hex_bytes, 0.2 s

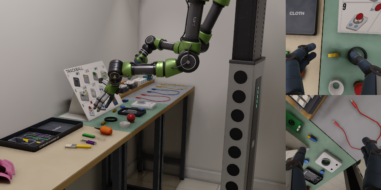R -11 425 2393, -5 100 2, 89 4 45, 126, tips 0 -75 146, 12 74 147, -12 74 147. L -196 485 1844, -46 88 9, 39 11 91, 80, tips 0 49 146, 12 -48 147, -12 -48 147. Base. Camera 1379, 1 22 98, 100 -2 0

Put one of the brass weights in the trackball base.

8008008008008008000008008008008008008008008008007838108D180080080084F8007AB800800853800800853800800800800
